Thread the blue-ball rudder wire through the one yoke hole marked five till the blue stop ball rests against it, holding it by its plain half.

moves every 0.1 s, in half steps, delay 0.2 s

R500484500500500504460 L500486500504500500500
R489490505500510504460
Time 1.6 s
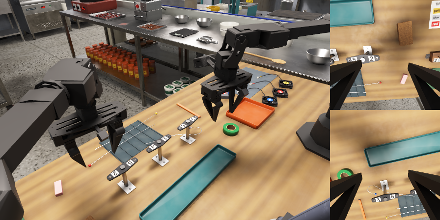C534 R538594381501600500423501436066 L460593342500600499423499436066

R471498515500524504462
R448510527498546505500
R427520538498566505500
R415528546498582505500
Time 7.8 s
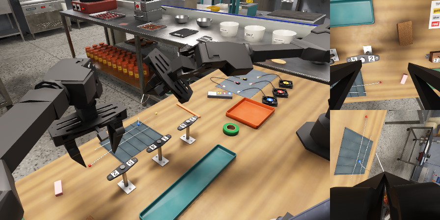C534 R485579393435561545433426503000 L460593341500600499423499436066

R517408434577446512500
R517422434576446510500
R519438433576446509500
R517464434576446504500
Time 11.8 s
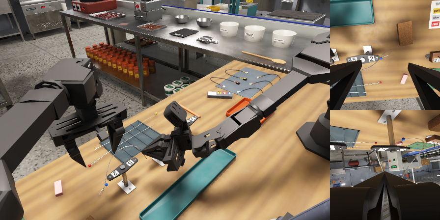C534 R479607367409533524474500403000 L460593341500600499423499436066

hold
hold
hold
hold
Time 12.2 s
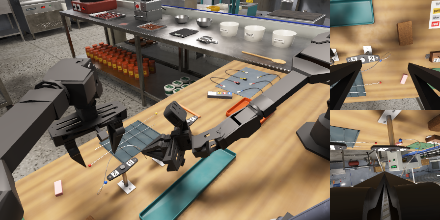C534 R479607367409533524474500403000 L460593341500600499423499436066

hold
hold
hold
hold
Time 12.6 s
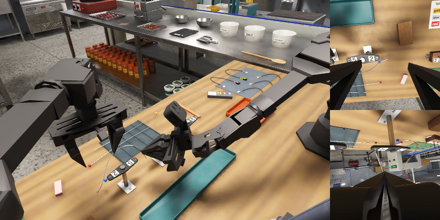C534 R479607367409533524474500403000 L460593341500600499423499436066

hold
hold
hold
hold
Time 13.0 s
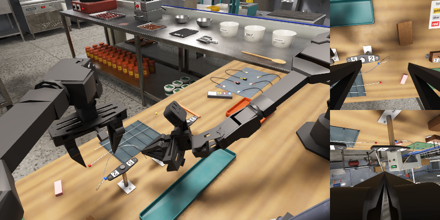C534 R479607367409533524474500403000 L460593341500600499423499436066

hold
hold
hold
hold
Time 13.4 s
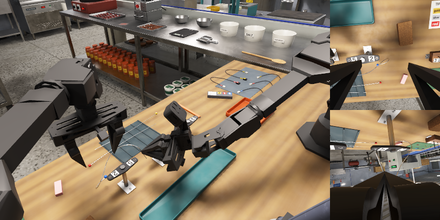C534 R479607367409533524474500403000 L460593341500600499423499436066

hold
hold
hold
hold
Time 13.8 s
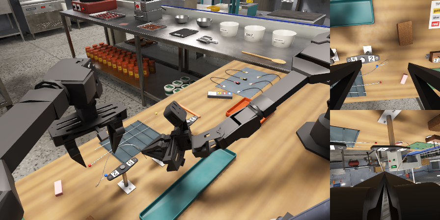C534 R479607367409533524474500403000 L460593341500600499423499436066

hold
hold
hold
hold
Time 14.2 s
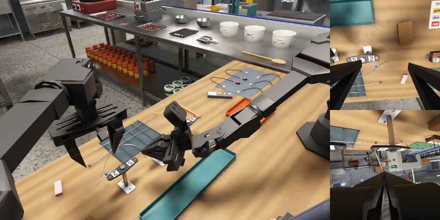C534 R479607367409533524474500403000 L460593341500600499423499436066

hold
hold
hold
hold
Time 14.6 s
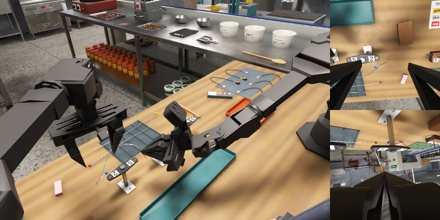C534 R479607367409533524474500403000 L460593341500600499423499436066

hold
hold
hold
hold
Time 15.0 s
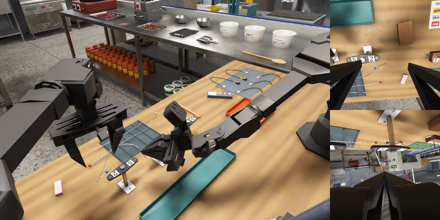C534 R479607367409533524474500403000 L460593341500600499423499436066

hold
hold
hold
hold
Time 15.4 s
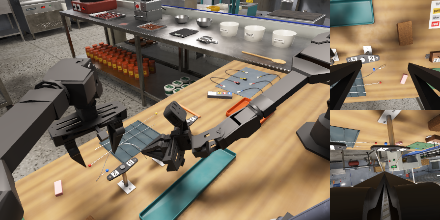C534 R479607367409533524474500403000 L460593341500600499423499436066

hold
R494480501
R481482506498502505500
R465484511499504507500
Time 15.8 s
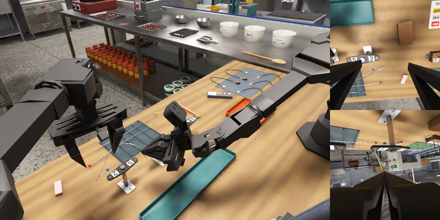C534 R479607367409533524474500403000 L460593341500600499423499436066

R453486518498506510500
R450490521498506510500
R458490518
R471490513
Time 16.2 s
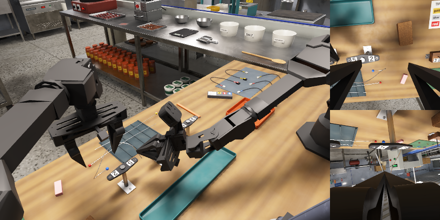C534 R475607368409532526473499404000 L460593341500600499423499436066

R482488508498502505500
R488486503
R492482501496502506500
hold
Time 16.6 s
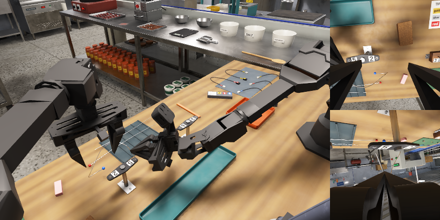C534 R471609370409531527471498404000 L460593341500600499423499436066

hold
hold
R494478501500500504500
hold
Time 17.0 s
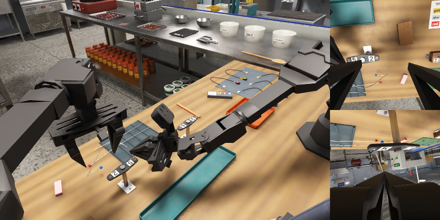C534 R471610370409531527470497405000 L460593341500600499423499436066

hold
hold
hold
hold
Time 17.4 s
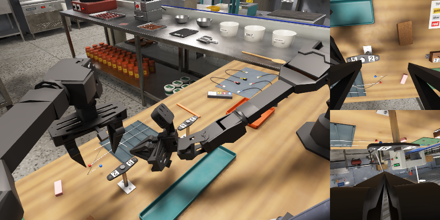C534 R471609370409531527471497404000 L460593341500600499423499436066

hold
hold
hold
hold
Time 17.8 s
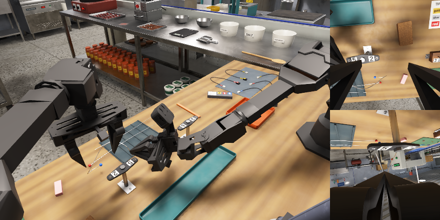C534 R471609370409531527471497404000 L460593341500600499423499436066

hold
hold
hold
hold
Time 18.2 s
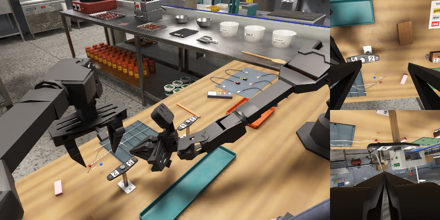C534 R471609370409531527471497404000 L460593341500600499423499436066

hold
hold
hold
hold
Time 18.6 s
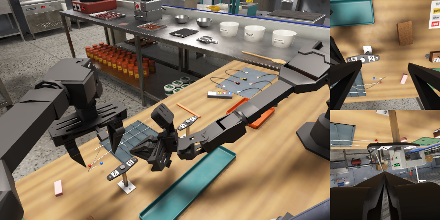C534 R471609370409531527471497404000 L460593341500600499423499436066

hold
hold
hold
hold
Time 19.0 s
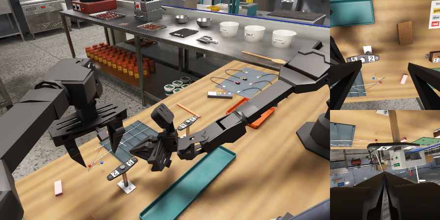C534 R471609370409531527470497404000 L460593341500600499423499436066

hold
hold
hold
hold
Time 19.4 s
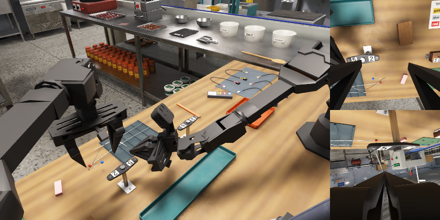C534 R471609370409531527470497405000 L460593341500600499423499436066

R494482501507498501500
R494484501513496499500
R492488501
R492490501
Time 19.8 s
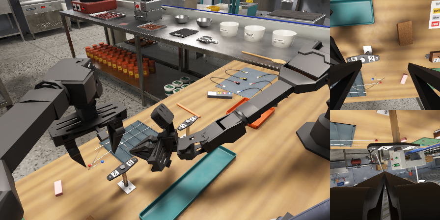C534 R471610370409531527471499404000 L460593341500600499423499436066

R490492502
R491492504
R493488503
hold
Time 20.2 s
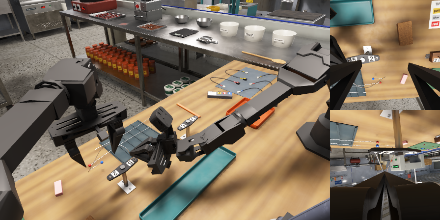C534 R471611370409531527472503404000 L460593341500600499423499436066

R494482501
hold
hold
hold
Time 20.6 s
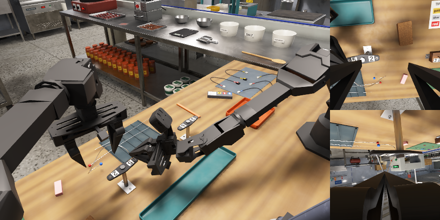C534 R470612370409531527472503404000 L460593341500600499423499436066

hold
hold
hold
hold
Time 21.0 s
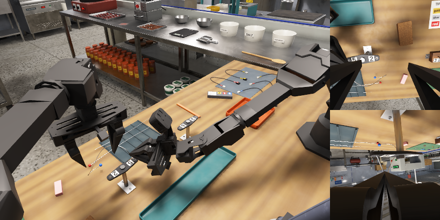C534 R470612370409531527472503404000 L460593341500600499423499436066

hold
hold
hold
R496482502
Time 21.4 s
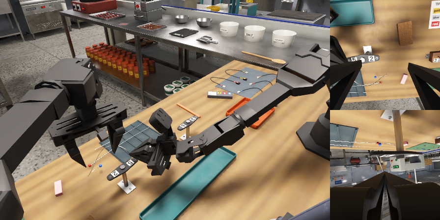C534 R470612370409531527472503404000 L460593341500600499423499436066

R502496506500500500500
R508512509500502496500
R513522510501502493500
R511522510504500494500
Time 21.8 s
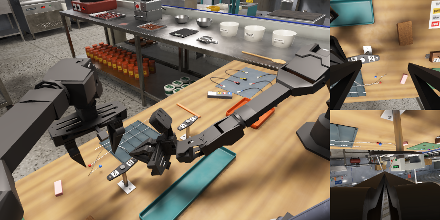C534 R470613370409531527472503404000 L460593341500600499423499436066

R508516508503500497500
R505510507503500497500
R502504506
R501498506500500500514
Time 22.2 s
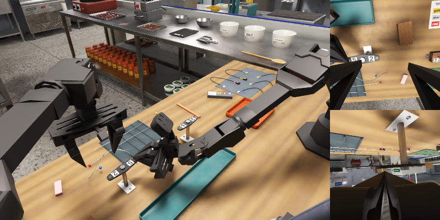C534 R472617371410534528472505404000 L460593341500600499423499436066

hold
hold
R500498511
R505490511500504500509
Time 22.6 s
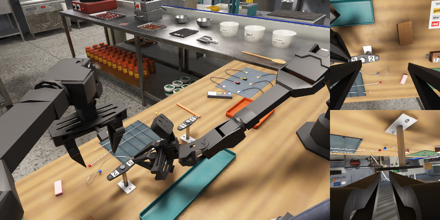C534 R472617370410534527473506404013 L460593341500600499423499436066

R522458501499500503500
R540432498497500503500
R545468494498498496500
R533500490501498493500
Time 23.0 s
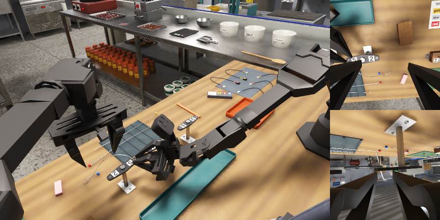C534 R474618371410535527474507404022 L460593341500600499423499436066

R511502495
R494488502501500502500
R489482505500502504500
hold
